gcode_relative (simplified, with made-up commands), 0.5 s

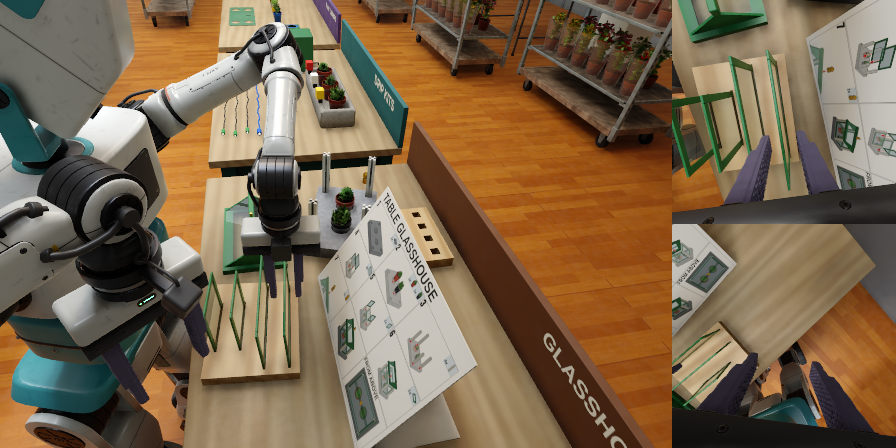R 301 -209 302, 0 0 -100, -57 -82 0, 72. L 379 49 159, 0 0 -100, 98 22 0, 35. Base. Camera 522 -442 768, -8 75 -66, 99 13 3

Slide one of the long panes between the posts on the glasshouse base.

T2 G91 G1 X0.1 Y2.2 Z-31.5
